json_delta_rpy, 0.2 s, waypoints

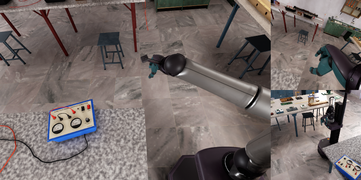R 453 402 414, 14 34 -93, 99 -9 12, 30, tips 15 16 125, 16 77 125, 6 44 75, -10 40 66, -21 39 59. Camera -56 446 956, 59 5 -81, -1 -100 -7

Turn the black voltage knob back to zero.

{"arm": {"position": {"x": -19.4, "y": 60.2, "z": -30.0}, "rotation": {"roll": 1.5, "pitch": -0.2, "yaw": 0.0}, "thumb": {"thumb_x": 0.1, "thumb_y": 0.0, "thumb_z": 0.0}, "index": {"index_x": 0.0, "index_y": 0.1, "index_z": 0.0}, "middle": {"middle_x": 0.0, "middle_y": 0.0, "middle_z": 0.1}, "ring": {"ring_x": -0.1, "ring_y": 0.1, "ring_z": 0.2}, "little": {"little_x": -0.4, "little_y": 0.0, "little_z": 0.9}}}
